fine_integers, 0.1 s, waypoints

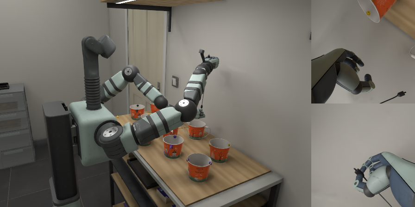R 702 4 518, 34 93 17, 94 -34 -1, 2, tips 16 28 90, 17 46 91, 5 38 53, -9 36 47. L 622 -47 222, 87 45 -17, -46 89 0, 14, tips 14 -21 91, 15 -58 92, 5 -37 63, -8 -34 55. Base. Camera -183 -963 677, 47 82 -32, 87 -49 2
70236,430,51849,-13122,-9147,-15502,180,1600,2763,9023,1703,4597,9135,518,3810,5253,-875,3581,4664,62200,-4726,22234,-4138,17073,3506,1377,1416,-2073,9082,1451,-5765,9152,510,-3655,6259,-840,-3399,5537,0,0,0

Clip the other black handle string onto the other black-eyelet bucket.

70223,364,51890,-13116,-9140,-15520,0,1748,3771,8613,1765,3522,8374,520,3811,5245,-873,3584,4656,62182,-4772,22226,-4230,17056,3540,1386,1375,-1981,9084,1415,-5855,9136,510,-3647,6260,-843,-3394,5469,28,-40,0
